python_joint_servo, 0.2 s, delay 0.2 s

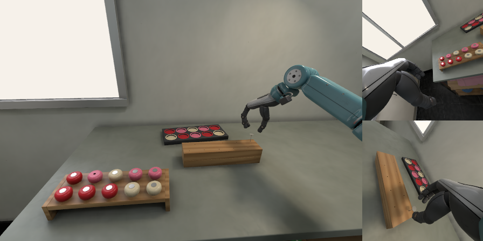R joints 103 81 -67 68 94 -74 -20, 538 -600 129, 0 0 -100, 99 12 0, 36, tips 15 21 124, 24 72 125, 7 72 125. L joints 153 35 -82 111 104 -100 78, 423 115 327, 0 0 -100, -100 0 0, 66, tips 15 -7 124, 21 -87 126, 4 -87 125. Torso joints 171. Base. Head -34 24. Camera 207 -51 417, 76 -50 -41, -55 -83 0
right.servo_j([1.791, 1.411, -1.164, 1.191, 1.644, -1.298, -0.358])
right.gripper.move(0.036)
right.move_thumb(0.015, 0.021, 0.124)
right.move_index(0.024, 0.072, 0.125)
right.move_middle(0.007, 0.072, 0.125)
left.servo_j([2.674, 0.614, -1.428, 1.938, 1.816, -1.749, 1.357])
left.gripper.move(0.066)
left.move_thumb(0.015, -0.007, 0.124)
left.move_index(0.021, -0.087, 0.126)
left.move_middle(0.004, -0.087, 0.125)
torso.move(0.171)
base.move(0.000, 0.000, 0.000)
head.move(-0.587, 0.426)

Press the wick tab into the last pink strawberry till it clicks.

right.servo_j([1.686, 1.443, -1.195, 1.227, 1.694, -1.172, -0.370])
right.gripper.move(0.014)
right.move_thumb(0.015, 0.030, 0.124)
right.move_index(0.024, 0.063, 0.125)
right.move_middle(0.007, 0.064, 0.125)
left.move_thumb(0.014, -0.006, 0.124)
left.move_middle(0.004, -0.088, 0.125)
